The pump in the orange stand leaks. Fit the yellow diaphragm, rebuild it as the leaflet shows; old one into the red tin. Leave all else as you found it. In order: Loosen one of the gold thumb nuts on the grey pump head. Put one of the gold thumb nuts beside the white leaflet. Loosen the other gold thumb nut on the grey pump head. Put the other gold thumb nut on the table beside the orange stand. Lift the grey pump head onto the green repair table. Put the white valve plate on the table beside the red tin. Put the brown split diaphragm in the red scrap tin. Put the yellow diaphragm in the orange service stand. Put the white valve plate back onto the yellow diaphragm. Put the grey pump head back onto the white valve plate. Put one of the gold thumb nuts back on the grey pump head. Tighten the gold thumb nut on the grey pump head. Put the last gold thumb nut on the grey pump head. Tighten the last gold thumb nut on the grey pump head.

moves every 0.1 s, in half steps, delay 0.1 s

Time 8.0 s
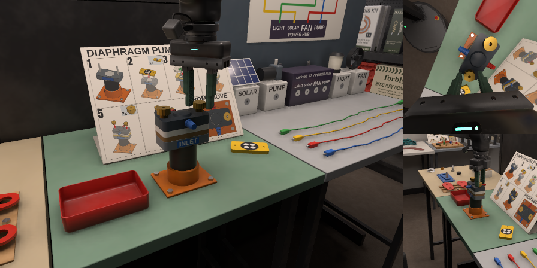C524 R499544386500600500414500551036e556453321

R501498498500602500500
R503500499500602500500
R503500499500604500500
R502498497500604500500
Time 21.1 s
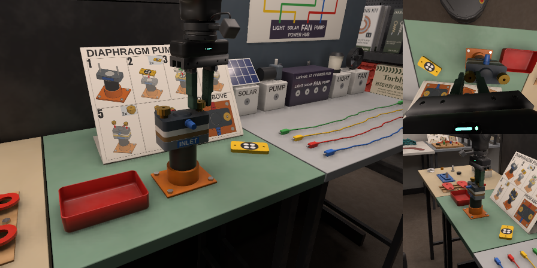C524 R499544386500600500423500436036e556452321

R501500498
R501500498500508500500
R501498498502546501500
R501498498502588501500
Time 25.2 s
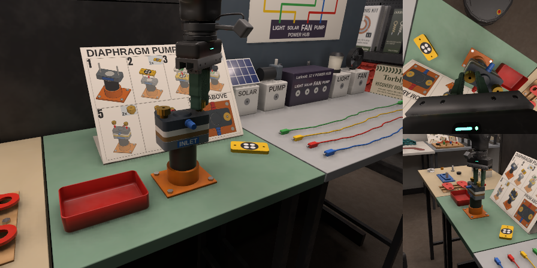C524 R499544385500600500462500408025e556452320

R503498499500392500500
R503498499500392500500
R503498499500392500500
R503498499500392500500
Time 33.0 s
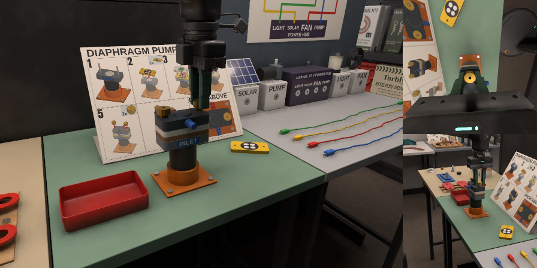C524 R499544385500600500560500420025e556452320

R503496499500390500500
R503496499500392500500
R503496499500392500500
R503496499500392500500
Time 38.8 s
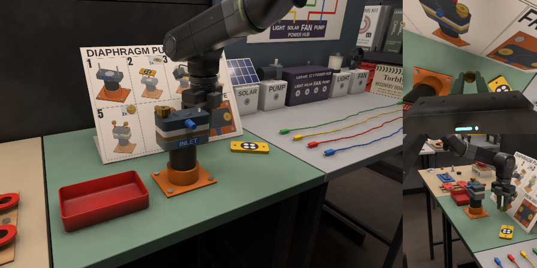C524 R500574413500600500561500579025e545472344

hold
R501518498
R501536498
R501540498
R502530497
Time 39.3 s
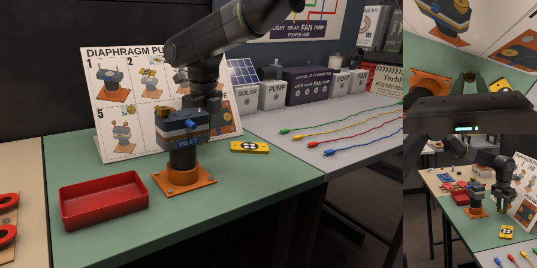C524 R500578413500600500561500579025e543474345

R502520497
R501510498
R501504498
hold
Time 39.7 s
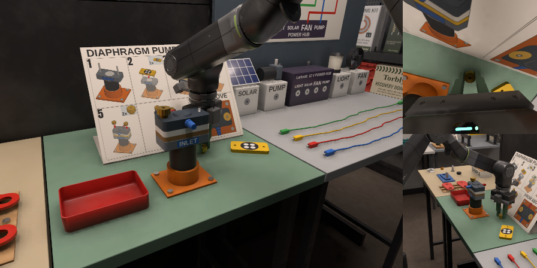C524 R500584413500600500561500579025e542476346

hold
R501498498500500500517
hold
hold
hold
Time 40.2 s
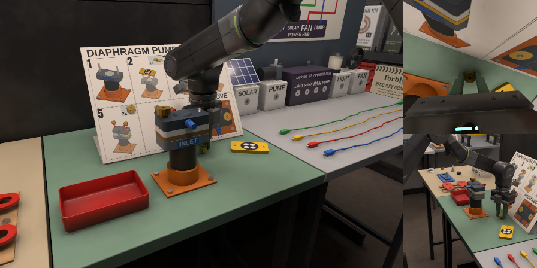C524 R500584413500600500561500579038e542476346

hold
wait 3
R501478498
R502452497500502500500
R497428491
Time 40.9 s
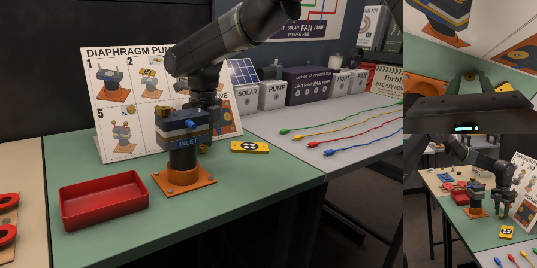C524 R500581413500600500561500579042e542475346

R493414483500504500500
R492404477
R491400474500504500500
R486400471500506500500
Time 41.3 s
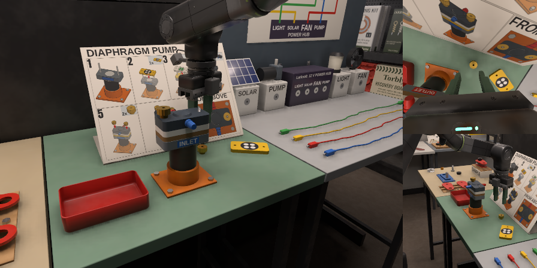C524 R499562410500600501563500578042e546467340

R485404465498506499500
R479412454498506499500
R472426439500506500500
R465448424500504500500
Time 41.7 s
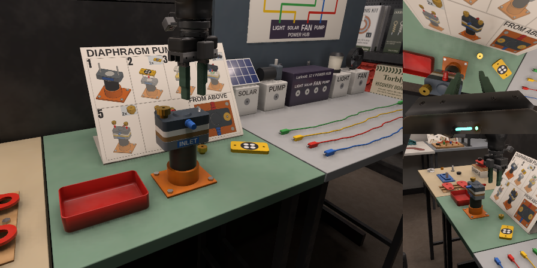C524 R494542401500600500567500575042e550461332

R460470414500504500500
R460488414500506500500
R463498421
R472508439497502501500
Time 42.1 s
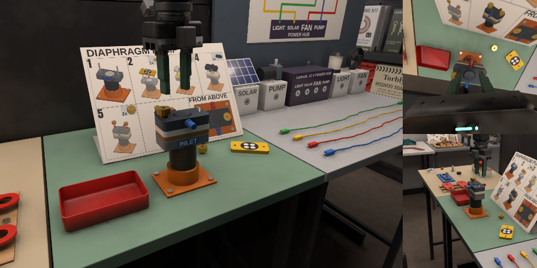C524 R485536383500600501569499572042e550456321

R481516457499502502500
R492524480
R500528493
R503528499
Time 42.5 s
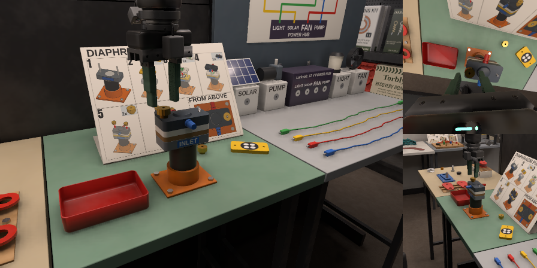C524 R481541375500600500570500571042e549455317

R503522499
R500512500
hold
hold
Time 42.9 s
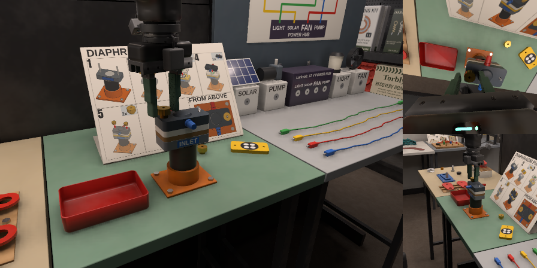C524 R481545375500600500570500571042e548456317

R503498499500500500460
R503498499500500500460
R503498499500500500460
R503500499500500500462
hold
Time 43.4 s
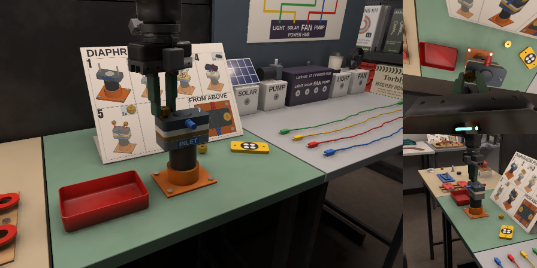C524 R481545375500600500570500571025e548456317

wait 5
R503500499500458500500
R503500499500414500500
R503500499500398500500
R503500499500398500500
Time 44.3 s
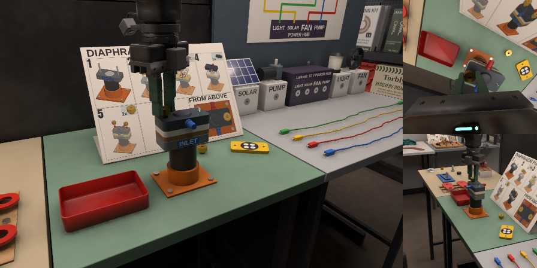C524 R481545375500600500544500590025e548456317

R503500499500398500500
R503500499500398500500
R503500499500398500500
R503500499500396500500
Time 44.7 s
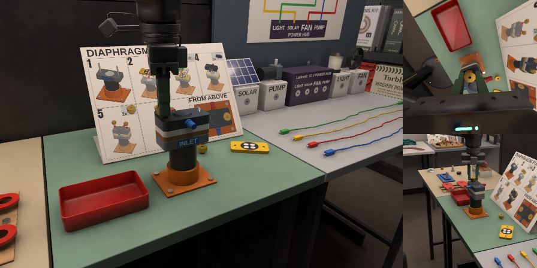C524 R481545375500600500468500595025e548456317

R503500499500396500500
R503500499500398500500
R503500499500398500500
R503500499500398500500
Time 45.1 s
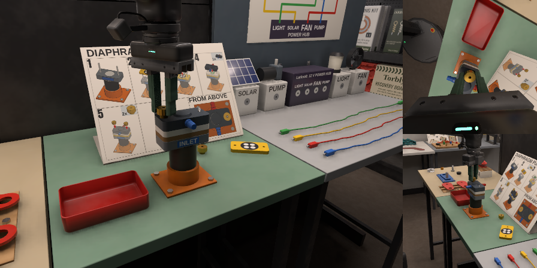C524 R481544375500600500410500544025e548456318

R503500499500398500500
R503500499500404500500
R503500499500440500500
hold
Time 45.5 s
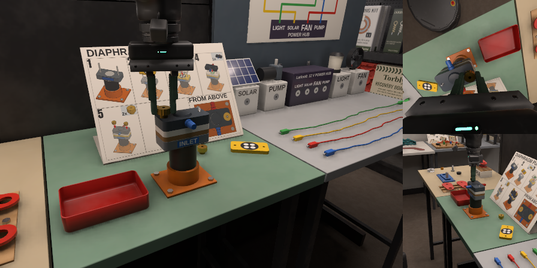C524 R481544375500600500405500470025e548456318

hold
hold
R503500499500500500511
hold
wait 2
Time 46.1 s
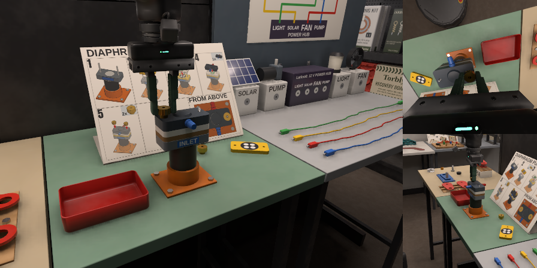C524 R481544375500600500408500462025e548456318

hold
hold
R501498498500526500500
R501498498500570500500
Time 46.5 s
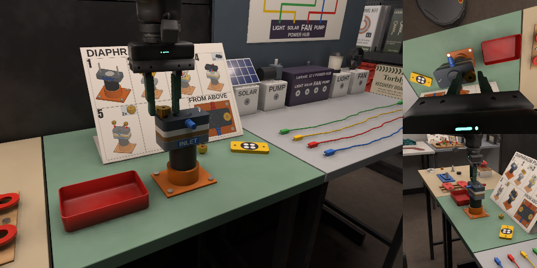C524 R481545375500600500407500464036e548456318

R501498498500598500500
R503498499500606500500
R503498499500608500500
R503498499500610500500
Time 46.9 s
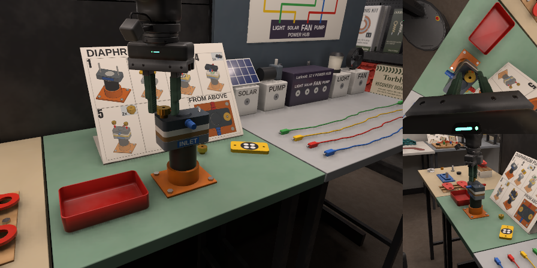C524 R481545375500600500407500536036e548456318

R501498498500610500500
R501500498500608500500
R503500499500608500500
R503498499500610500500
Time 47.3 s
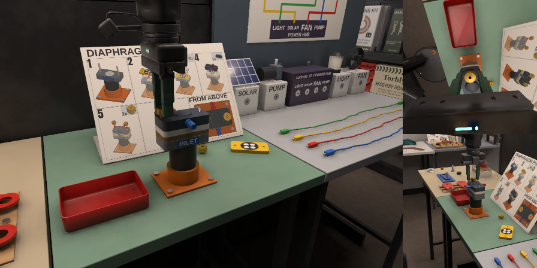C524 R481545375500600500464500593036e548456317

R502498501500610500500
R500498500500608500500
R503500499500608500500
R503500499500608500500
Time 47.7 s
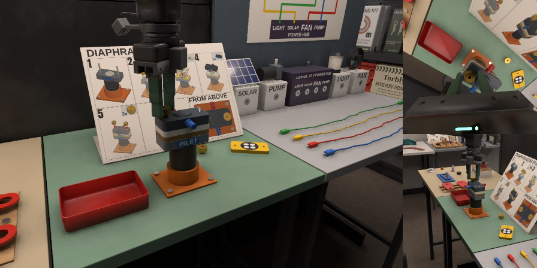C524 R481544375500600500545500589036e548456318

R503498499500608500500
R501498498500610500500
R501498498500610500500
R503500499500608500500
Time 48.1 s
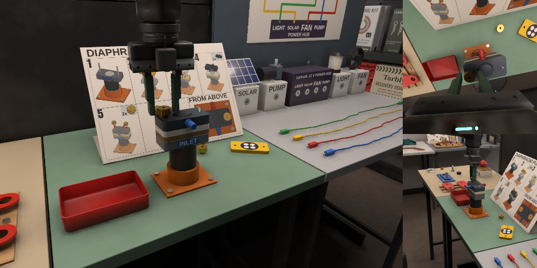C524 R481544375500600500596500527036e548456317

R503500499500608500500
R503498499500608500500
R501498498500608500500
R501500498502610501500
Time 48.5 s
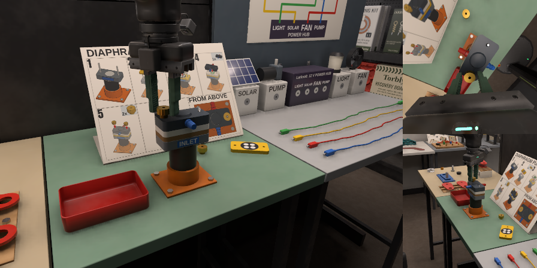C524 R481544375501600500585499447036e547456318

R501500498502610501500
R503498499500608500500
R503498499500608500500
R503498499500608500500
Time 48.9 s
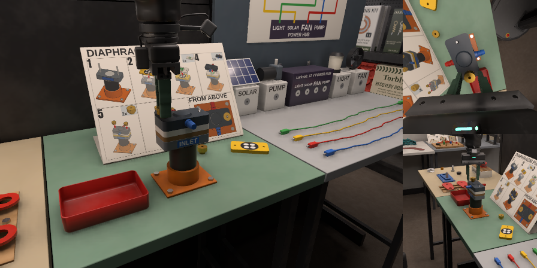C524 R481545375501600500518500402036e548456318

R501498498502584501500
R502498501502540501500
R503498499500510500500
hold
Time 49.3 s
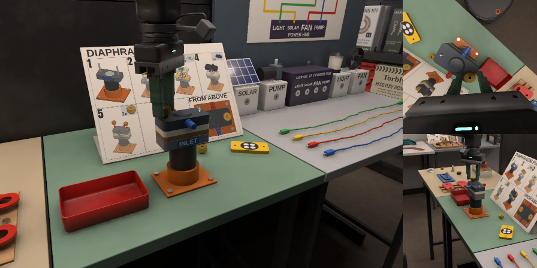C524 R481544375500600500469500405036e548456317

R501500498500500500464
hold
hold
hold
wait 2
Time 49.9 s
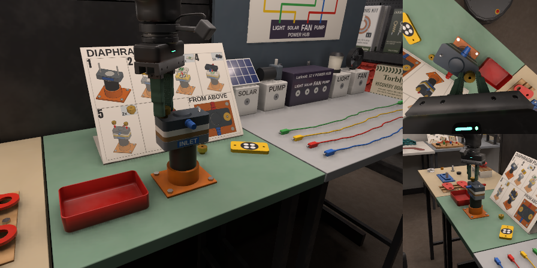C524 R481545375500600500469500405026e548456317

hold
hold
R503498499500452500500
R503498499500406500500
R503498499500392500500
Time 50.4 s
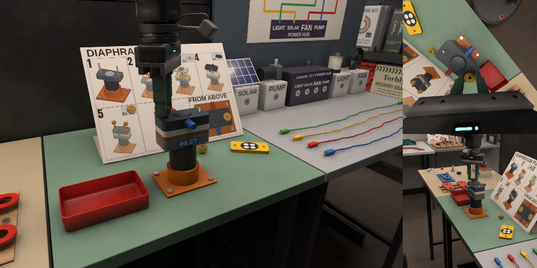C524 R481545375500600500494500400026e548456317

R501498498500392500500
R501498498500392500500
R501498498500392500500
R501498498500390500500
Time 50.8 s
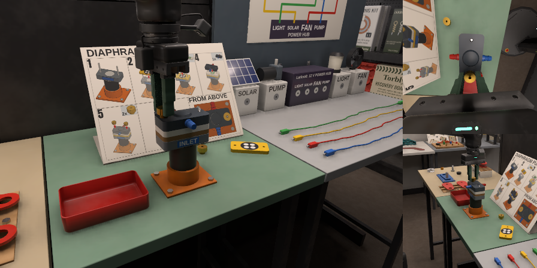C524 R481545375500600501569500428026e548456317

R501498498500390500500
R503498499500392500500
R504498498498392499500
R504498498498390499500
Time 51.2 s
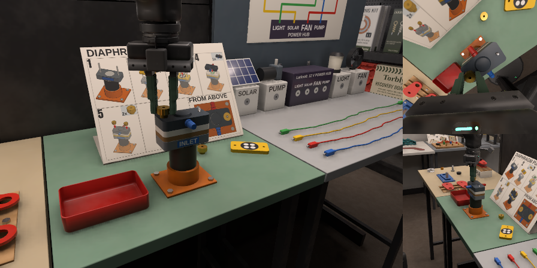C524 R481544375500600500600500502026e548456317

R504498498500390500500
R504498498500392500500
R504498498500392500500
R504498498500390500500
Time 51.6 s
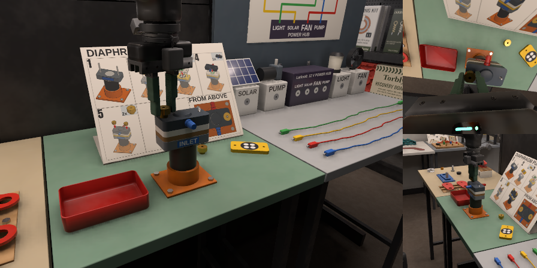C524 R481544375500600500565500576026e548456317

R504498498500390500500
R504498498500392500500
R504498498501392498500
R503498499501390498500
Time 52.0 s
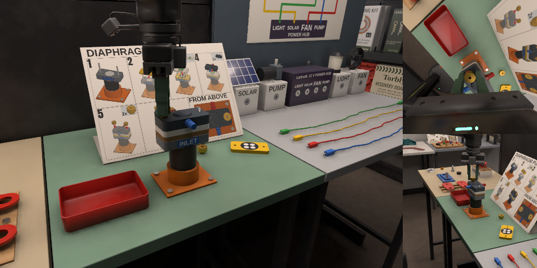C524 R481544375500600500488500599026e548456317

R503498499500390500500
R503498499500390500500
R503498499500392500500
R503498499500392500500
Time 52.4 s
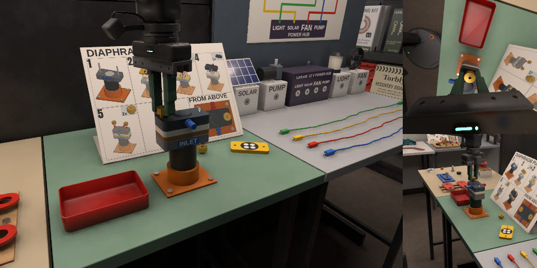C524 R481544375500600500418500557026e548456318

R503498499500390500500
R503498499500390500500
R503498499500392500500
R503498499500392500500
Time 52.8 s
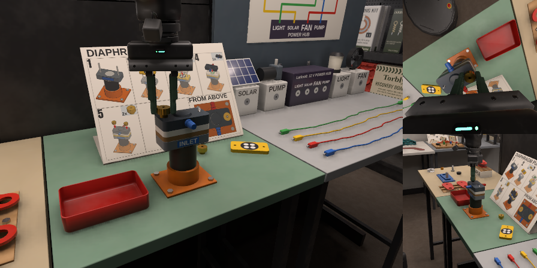C524 R481544375500600500402500478026e548456317

R503498499500398500510
R503498499500436500500
hold
hold
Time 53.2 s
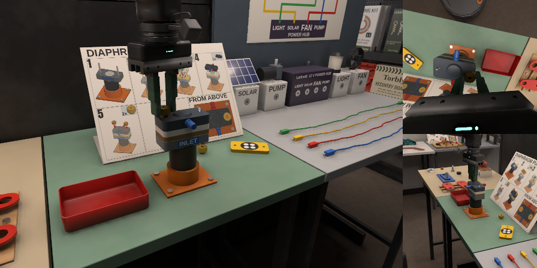C524 R481544375500600500431500427030e548456317

R503498499500508500500
R501500498500546500500
R501500498500588500500
R501500498500606500500
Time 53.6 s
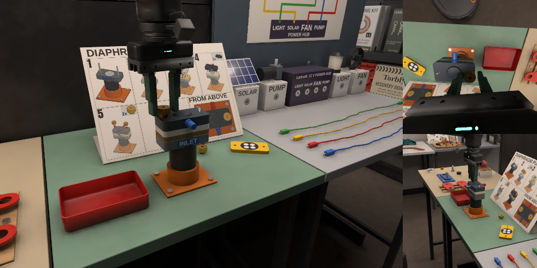C524 R481544375500600500416500446036e548456317

R502498501500608500500
R502498501500608500500
R503498499500610500500
R503498499500610500500
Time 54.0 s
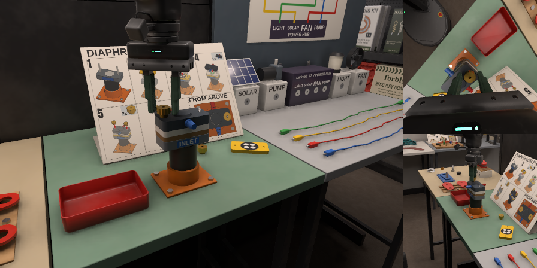C524 R481544375500600500403500526036e548456318

R501498498500608500500
R501500498500608500500
R503500499500608500500
R503498499500610500500
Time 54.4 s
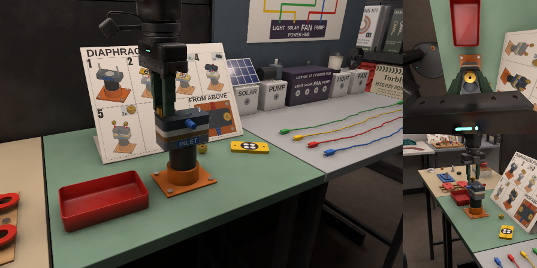C524 R481544375500600500454500589036e548456318

R503498499500610500500
R501498498500608500500
R501498498500608500500
R503500499500610500500
